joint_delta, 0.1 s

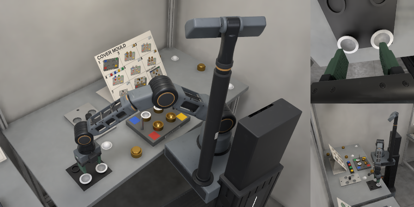R joints -72 48 73 0 59 61, 238 536 965, 1 0 -100, 18 -98 0, 61. Torso joints 544. Base. Camera -555 730 1967, 63 -42 -65, -54 -84 1

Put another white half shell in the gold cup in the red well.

R479563415502519520500 B500500500
